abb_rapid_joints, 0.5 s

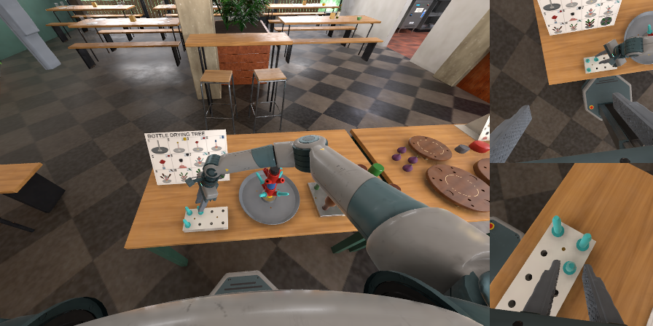R joints 68 4 -103 84 -99 53 -32, 482 182 103, -16 38 -91, 93 38 0, 36. L joints -8 138 32 102 140 -94 32, 447 359 723, 0 0 -100, 0 -100 0, 128. Torso joints 877. Base. Camera 132 -3 818, 64 -5 -77, -7 -100 0
T_ROB_R: MoveAbsJ [67.7,3.7,-102.8,84.0,-98.5,53.2,-32.3], vmax, fine, tool0;
T_ROB_R: g_MoveTo 35.6;
T_ROB_L: MoveAbsJ [-8.5,137.9,32.0,101.7,140.0,-94.0,31.5], vmax, fine, tool0;
T_ROB_L: g_MoveTo 128.0;
Set_torso [877.3];
Set_base [0.0,0.0,0.0];

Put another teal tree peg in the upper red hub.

T_ROB_R: MoveAbsJ [65.2,1.7,-103.7,80.3,-99.7,51.7,-33.4], vmax, fine, tool0;
